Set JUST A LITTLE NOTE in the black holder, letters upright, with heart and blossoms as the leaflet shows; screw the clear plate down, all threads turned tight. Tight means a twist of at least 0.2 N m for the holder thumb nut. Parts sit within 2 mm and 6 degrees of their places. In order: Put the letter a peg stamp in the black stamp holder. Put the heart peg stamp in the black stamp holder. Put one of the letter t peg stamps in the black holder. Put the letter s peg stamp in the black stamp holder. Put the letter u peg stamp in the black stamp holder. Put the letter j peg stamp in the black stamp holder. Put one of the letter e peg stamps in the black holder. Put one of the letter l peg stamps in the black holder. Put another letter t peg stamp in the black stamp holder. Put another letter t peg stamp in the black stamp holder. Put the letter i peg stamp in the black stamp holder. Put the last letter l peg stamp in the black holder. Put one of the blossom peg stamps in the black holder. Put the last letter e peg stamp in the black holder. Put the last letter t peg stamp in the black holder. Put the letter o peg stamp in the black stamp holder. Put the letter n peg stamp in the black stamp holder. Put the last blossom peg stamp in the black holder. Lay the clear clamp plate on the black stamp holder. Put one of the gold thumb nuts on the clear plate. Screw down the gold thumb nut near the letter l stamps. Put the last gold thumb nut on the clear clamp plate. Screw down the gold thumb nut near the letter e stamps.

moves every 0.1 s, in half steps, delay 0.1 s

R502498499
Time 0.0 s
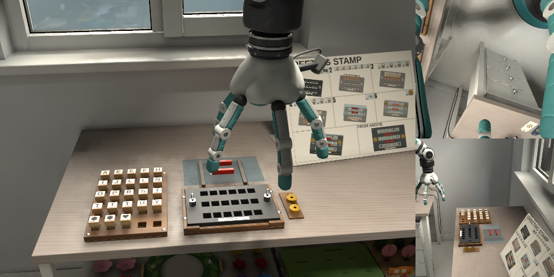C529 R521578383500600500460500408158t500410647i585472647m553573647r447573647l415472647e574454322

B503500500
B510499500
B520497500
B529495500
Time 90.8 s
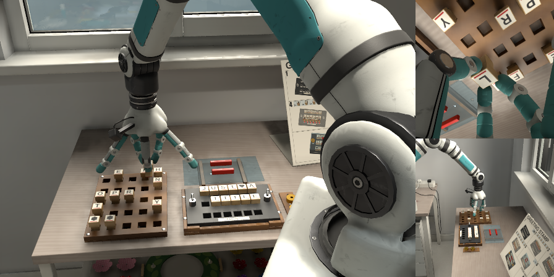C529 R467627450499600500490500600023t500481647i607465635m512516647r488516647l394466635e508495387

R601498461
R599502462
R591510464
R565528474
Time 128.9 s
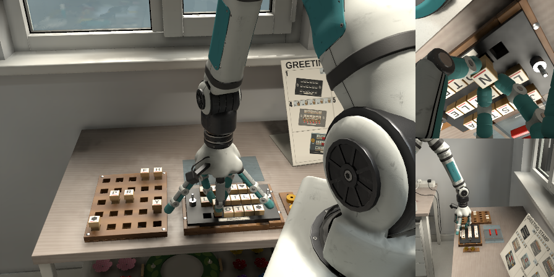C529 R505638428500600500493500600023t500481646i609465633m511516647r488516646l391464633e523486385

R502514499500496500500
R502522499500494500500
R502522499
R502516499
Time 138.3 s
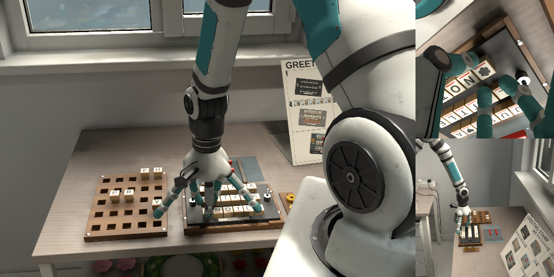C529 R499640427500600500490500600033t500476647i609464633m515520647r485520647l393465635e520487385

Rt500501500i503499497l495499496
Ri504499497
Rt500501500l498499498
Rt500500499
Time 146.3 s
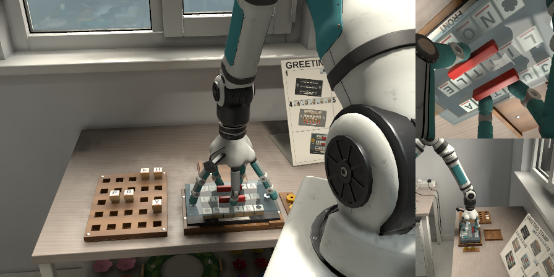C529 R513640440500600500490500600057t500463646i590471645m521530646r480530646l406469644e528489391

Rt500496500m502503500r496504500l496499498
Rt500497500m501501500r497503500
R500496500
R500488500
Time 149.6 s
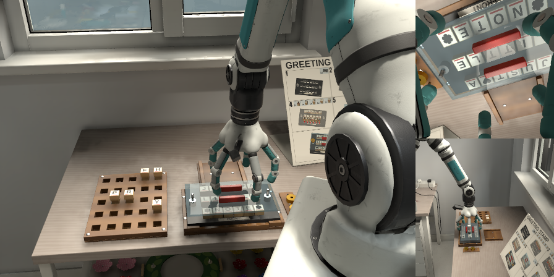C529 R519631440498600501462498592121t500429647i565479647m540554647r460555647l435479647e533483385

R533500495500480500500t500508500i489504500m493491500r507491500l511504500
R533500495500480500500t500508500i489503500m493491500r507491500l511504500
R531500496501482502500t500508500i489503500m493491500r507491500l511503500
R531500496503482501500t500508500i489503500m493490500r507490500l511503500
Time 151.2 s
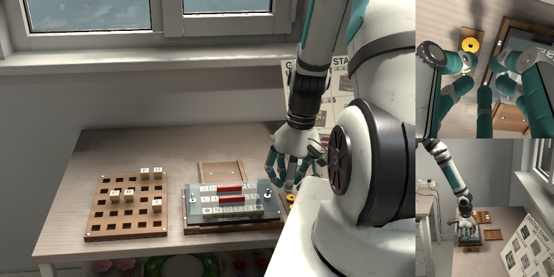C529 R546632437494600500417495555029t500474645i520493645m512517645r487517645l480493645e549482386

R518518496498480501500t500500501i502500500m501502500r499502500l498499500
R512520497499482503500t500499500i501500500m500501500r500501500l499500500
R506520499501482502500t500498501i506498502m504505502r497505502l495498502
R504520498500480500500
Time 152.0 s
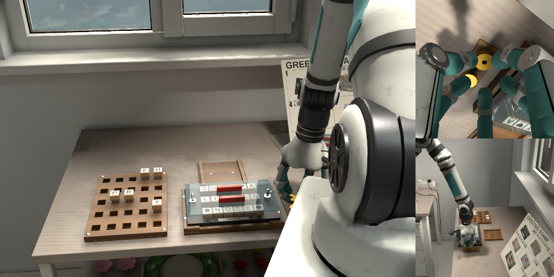C529 R551641437492600497404493527034t500474647i524492647m515520646r486520646l477492646e552488392

R499512498
R499510498
R499508498499500503500
R501506497
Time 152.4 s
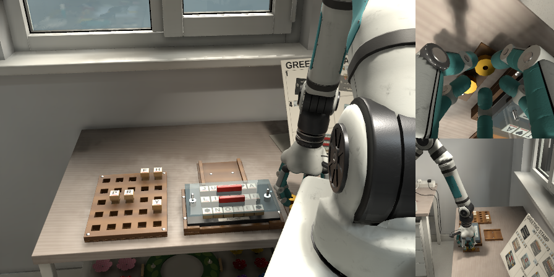C529 R551644437492600497403493525034t500474647i524492647m515520646r486520646l477492646e552490394

R501504497
R499502498
hold
hold
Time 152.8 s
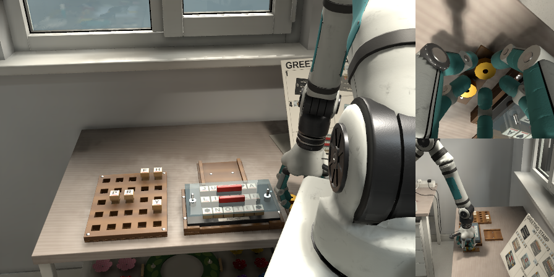C529 R551645437491600496403492525034t500474647i524492647m515520646r486520646l477492646e553491395

hold
R497510499t500504500i497501500m498498500r501498500l502501500
R497518499t500505500i495502500m497497500r502496500l504501500
R497518499t500505500i495502500m497497500
R499514498t500505500i495502500m498497500r503496500l504501500
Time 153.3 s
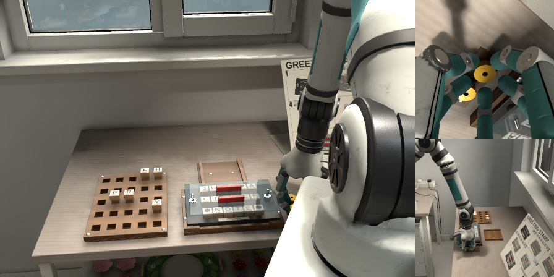C529 R551648437491600496403492525030t500477647i522493647m513518646r486519646l478493646e553493396

R499508498t500501500i498501499m499500500r501499500l501500500
Rt500504498i494502497m497497498r503496498l505502498
Rr503496497
R499500498t500504498i493502497m497496498r503495497l505502497
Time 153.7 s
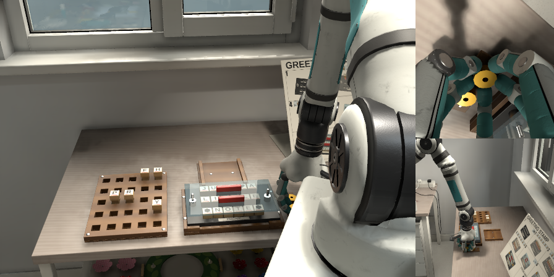C529 R551649437491600496403492525022t500481646i519494646m511516646r489516646l482494646e553494398

R499486498m497496498r503496498l505502498
R499470498
R499448498
R497430499500498500500
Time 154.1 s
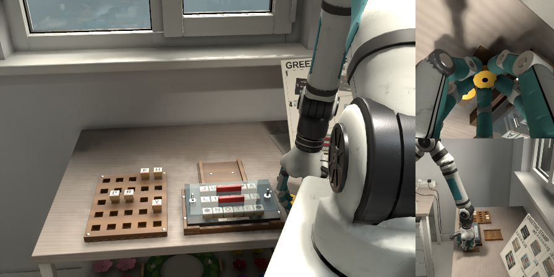C529 R551647437491600496403492525021t500482646i518494646m511515645r489515646l482494646e552492396

R479424499500486500500
R460430499500472500500
R436454499498464501500
R418480499498464501500
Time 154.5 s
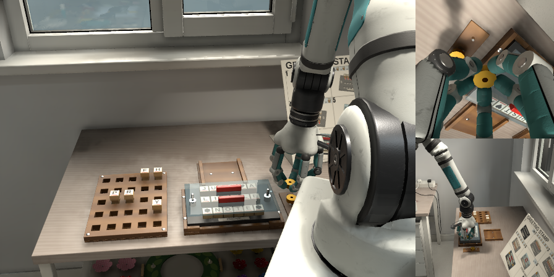C529 R545630437492600496401492511021t500482646i518494646m511515645r489515646l482494646e549483386

R409496499500464500500
R407498500500464500500
R407498500501464502500
R409498499501464502500
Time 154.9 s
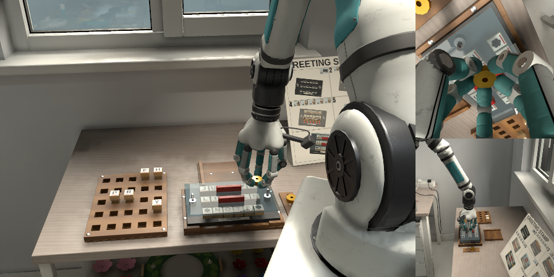C529 R527629437493600493401493487021t500482646i518494646m511515645r489515646l482494646e539482385

R409498499501466502500
R410498501498466501500
R416498500498464501500
R424500498501464502500r504497498l505501497
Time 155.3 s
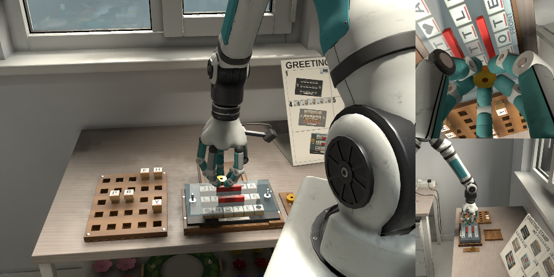C529 R507629437495600491408492461021t500482646i518494646m511515645r489515646l482494646e528484386

R437500499501466502500
R451502499501468502500
R469508499501480502500
R484510499
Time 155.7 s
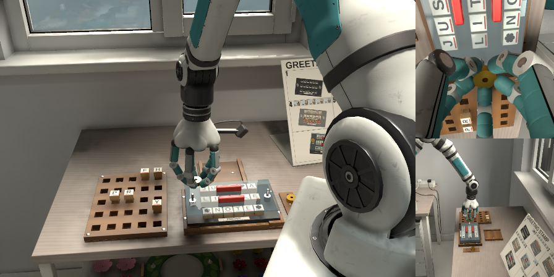C529 R493630437498600490422492438021t500482646i518494646m511515646r489515646l482494646e521487386

R495506498
hold
hold
hold
hold
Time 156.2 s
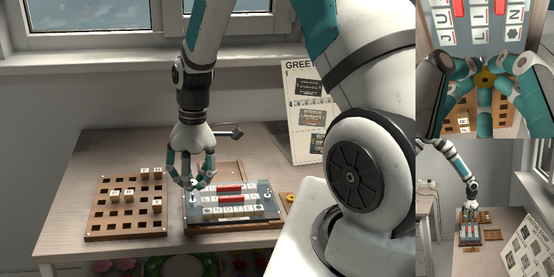C529 R491632437497600490423492436021t500482646i518494646m511515646r489515646l482494645e519489387

hold
R503498501
hold
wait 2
R498508496
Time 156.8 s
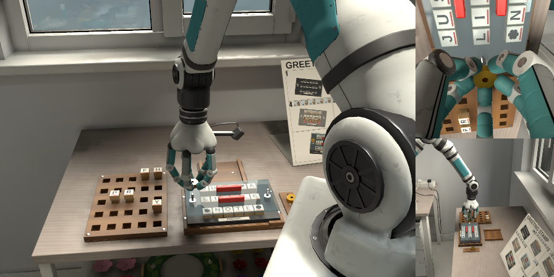C529 R491632437497600490423492436021t500482646i518494646m511515646r489515646l482494645e519489387

R498518496
R498520496
R501514497
R503510496
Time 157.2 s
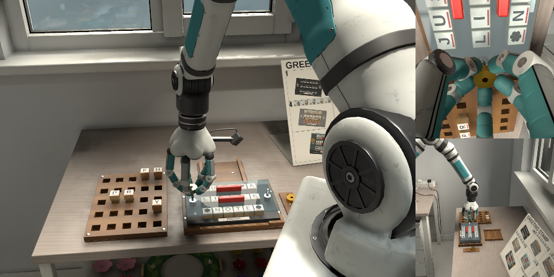C529 R490635437497599490423492436021t500482646i518494646m511515646r489515646l482494645e518491388

R502508499
R502508499t500503499i494503497l505500498
R502506499
R502504499
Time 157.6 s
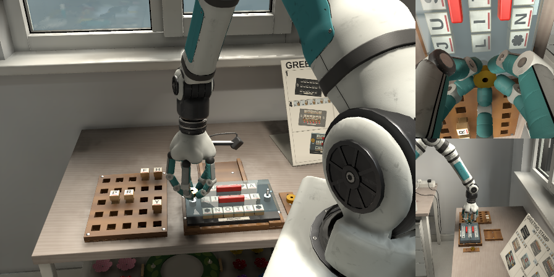C529 R490638437497599490423492436021t500482646i518495646m511515646r489515646l482494646e518492389

R501504497
hold
hold
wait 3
R499498498500494500500t500501499i496501498m499498499r502499499l502501499
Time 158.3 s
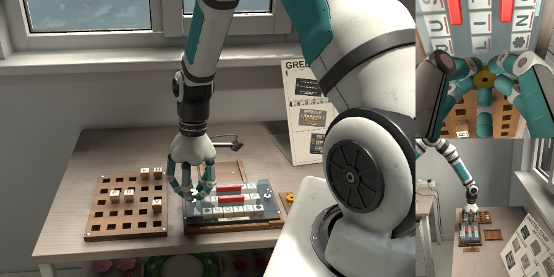C529 R490638437497600490423492436021t500482646i518495646m511515646r489515646l482493646e518493390

R499498498500490500500t500501500i499500500m500500501r501500500l501500500
R502498499501486502500t500499500i501500500m500501500r500501500l499500500
R502498499502476504500m501501500r500501500l499500500
R501498497504456503500t500499500i501500500r499501500l499500500
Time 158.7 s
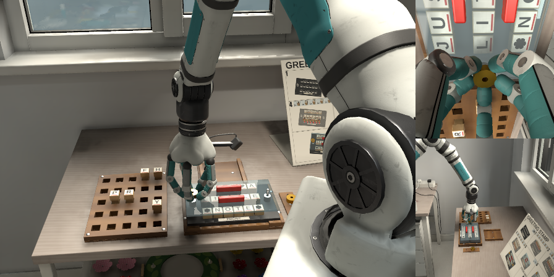C529 R490638437498600490428492431023t500481647i519494647m511516646r488515646l482493646e517493390

R501498497508436503500t500499500i501499500m501501500r499501500l498500500
R501500497511426504500t500497500i503499500m502502500r498503500l497499500
R501500497510424502500r499502500l498499500
R501498497509424500500t500497500i502499500
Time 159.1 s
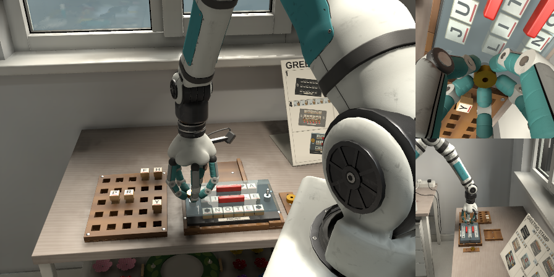C529 R490639437499600494464494407026t500479647i521494647m512517646r487517646l480493646e517492389

R501498497509430500500m501501500r500501500l499500500
R502498499504456500500r499501500l498500500
Rm501501501l498500501
hold
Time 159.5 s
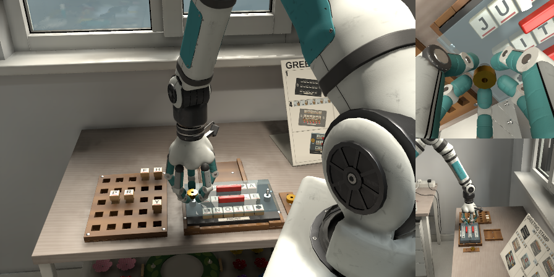C529 R490639437500600499511499401031t500476647i523493647m514519646r486519646l478492646e516491387

hold
R499498498501506502500t500504500i496501500m498498500r502498500l503501500
R499498498501510502500t500505500i495501500m497496500r503497500l505502500
R501498497502514499500t500505500i495501500m497496500r503497500l505502500
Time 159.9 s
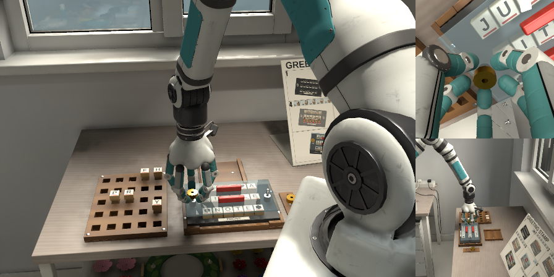C529 R490639437500600499510499400031t500477647i522493647m514519647r486519646l477492647e516491388

R501498497500524500500t500501500i499500500m499498500r501498500l502501500
R499498498500556500500t500503498i494502497m497496497r502496498l505502497
R502500499500586500500t500504497i493503496m496495496r503496497l505502496
R501500497500600500500t500505498i492504496m495495497r504495497l506502497
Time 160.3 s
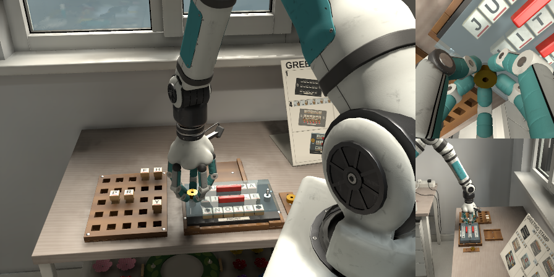C529 R490639437500600500486500401023t500481646i519493647m512515647r488516646l482494646e516491387

R501498497500604500500t500505498i491504495m495494496r504495497l507501496
R501498497500604500500i490504495m494493496r505494497l508502496
R499498498500602500500t500506497i489505494m493492495r505493496l510502495
R499498498500602500500t500508496i487506493m492491494r507492495l512503494
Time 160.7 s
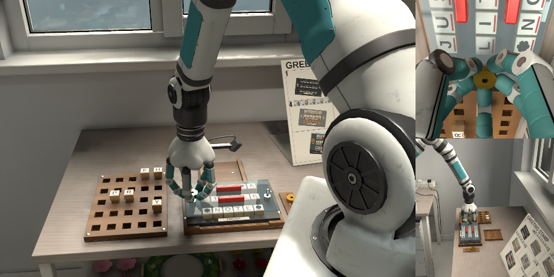C529 R490639437500600500421500439020t500482646i518493646m511514646r489514645l482495645e516491387

R500498500500602500500
R502498499500604500500
R502498499500604500500l511502494
R499498498500602500500
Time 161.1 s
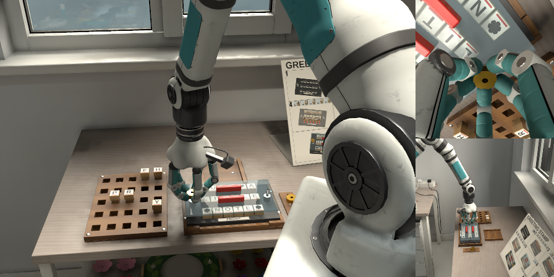C529 R490639437500600500401500512019t500482646i517493646m511514646r489514645l483495645e516491387

R499498498500602500500
R500498500501604502500
R502498499501604502500
R502498499500602500500
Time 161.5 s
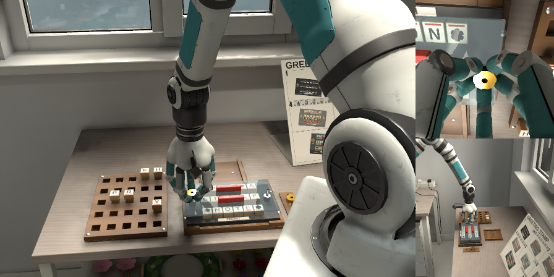C529 R490639437500600500437500578019t500482646i517493646m511514646r489514645l483495645e516491388

R500498500500602500500
R500498500500604500500
R502498499500604500500
R502498499500602500500
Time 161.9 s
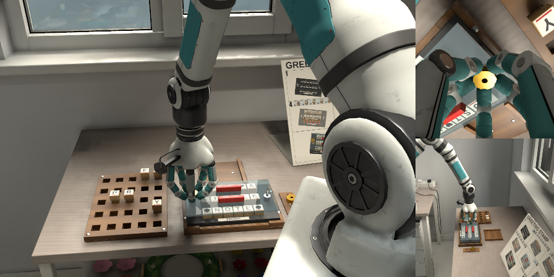C529 R490639437500600500510500599019t500483646i517493646m511514646r489514645l482495645e516491388

R502498499500602500500
R502498499500604500500
R502498499500604500500
R502498499500602500500
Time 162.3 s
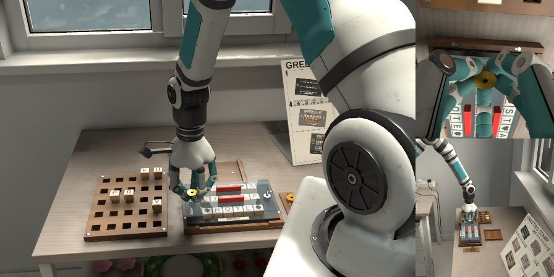C529 R490639437500600499577500564019t500483646i517493646m511514646r489514645l483495645e516491388

R502498499502602499500
R502498499502604499500
R501498497500604500500
R501498497500602500500
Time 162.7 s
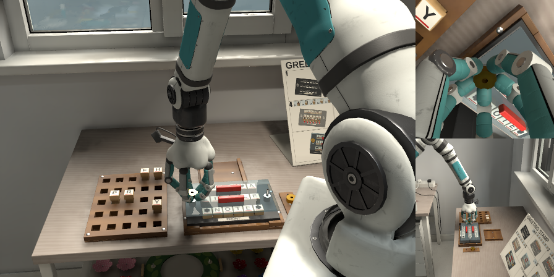C529 R490639437500600500600500491019t500483646i517494646m511514646r489514645l483495645e516491388

R502498499500602500500
R501498497500584500500
R501498497500544500500i488505493m494491495r508493494l511501495
hold
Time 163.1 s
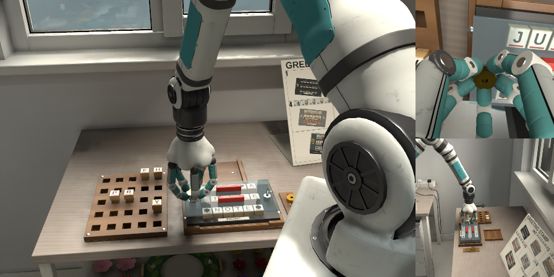C529 R490639437500600500573500432019t500483646i517494646m511514646r489514645l483495645e516491388

Rt500505498i491503496m496495497r506496497l507500497
Rr505496497
R502498499500498500500t500503498i495502497m498497498r503498498l504500498
R502498499500494500500t500501500i499501500m500499500r500499500l501500500
R502498499500488500500t500499500i500500499m501500500r500500499l499500500
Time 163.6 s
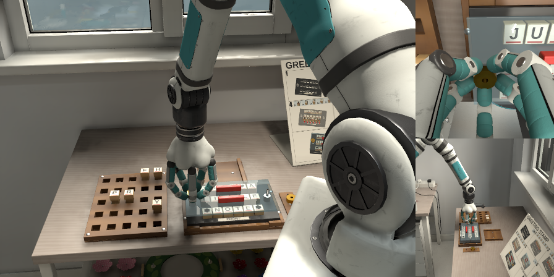C529 R490639437500600500566500424020t500482646i518493647m511515646r489515645l482494646e516491388

R502498499500482500500i501500500
R501500497500464500500t500499499m501501499r500501499
R501498497501430502500i501500500r500501500l499500500
R502498499501404502500t500497500i503499500m502503500r499503500l497499500
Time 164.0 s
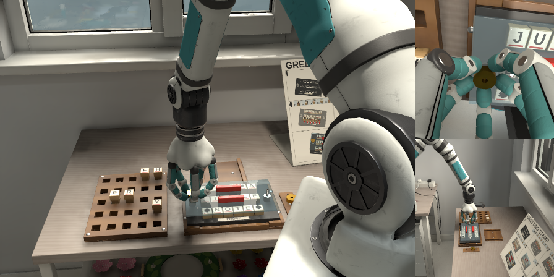C529 R490639437500600500577500436023t500480646i519493647m512515646r488515645l481494646e516491388

R502498499500396500500r499503500l498499499
R500498500500394500500t500498500r499502500l499499500
R500498500500394500500t500498500r499501501l498499500
R502498499500396500500i501500500m500501500r499501501l498499501
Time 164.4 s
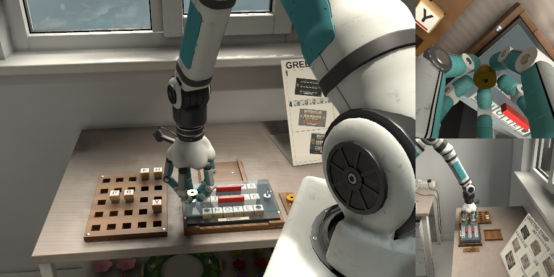C529 R490639437500600500600500506029t500478646i522492647m514518646r487518645l479493645e516491388

R501498497500396500500i501500500
R501498497501394502500t500499501m500501501r500501501
R502498499501394502500
R502498499500396500500
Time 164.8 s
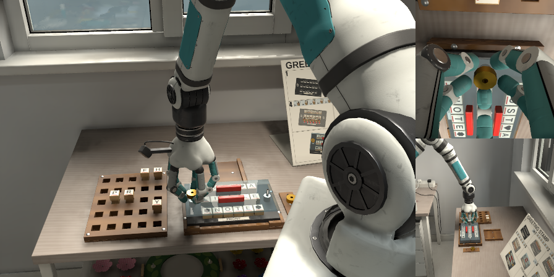C529 R490639437500600500565500576031t500476646i523492647m514519646r486519646l478493646e516491387

R502498499500396500500
R502500499500394500500
R502498499500394500500
R499498498500394500500
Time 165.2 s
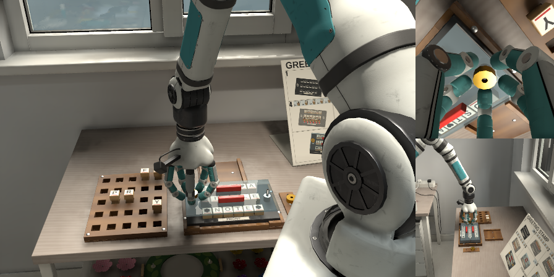C529 R490639437500600500502500600032t500476647i523492647m514519647r486520647l478493646e516491388

R499498498500396500500
R502498499500396500500
R502498499500394500500
R502498499500394500500
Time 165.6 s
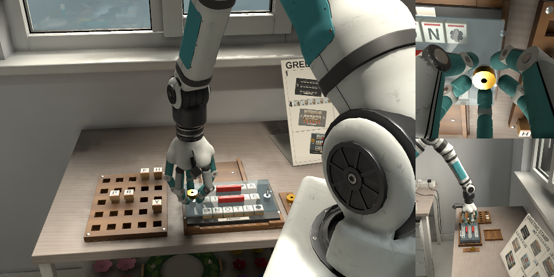C529 R490639437500600500430500571032t500476647i523492647m514519647r486520647l478493646e516491388

R502498499501396502500
R502498499501396502500
R501498497500394500500
R501498497502394499500
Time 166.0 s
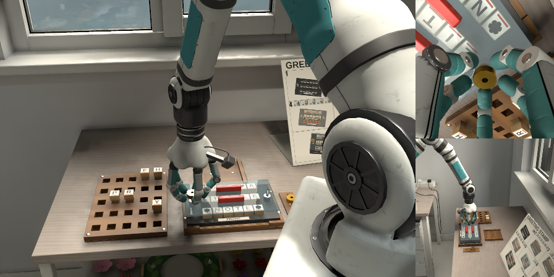C529 R490639437499600500401499490032t500476647i523492647m514519647r486520647l478493646e516491388

R500498500502394499500
R502498499500396500500
R501500497500396500500
R502498499500394500500
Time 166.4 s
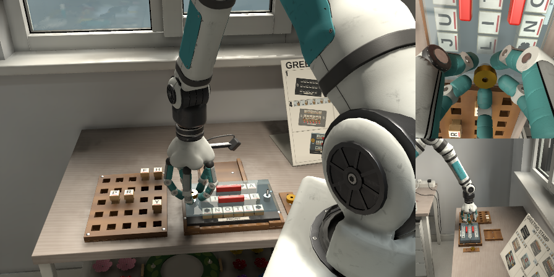C529 R490639437500600500438500422032t500476647i523492647m514519647r486520647l478493646e516491388

R502498499500394500500
R502498499500398500500
R501498497500432500500
R499498498501472502500
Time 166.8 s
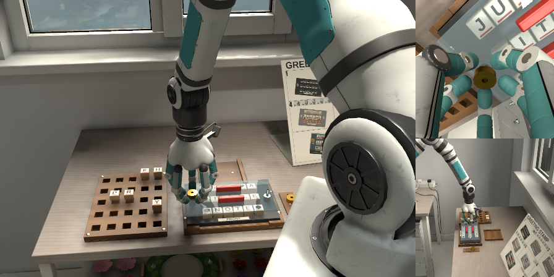C529 R490639437500600500503500400032t500476647i523492647m514519647r486520647l478493646e516491388

hold
R502498499
Rt500502500i499501500m499499500r501499500
R502498499500504500500t500505500i496502500m497496500r503496500l503501501
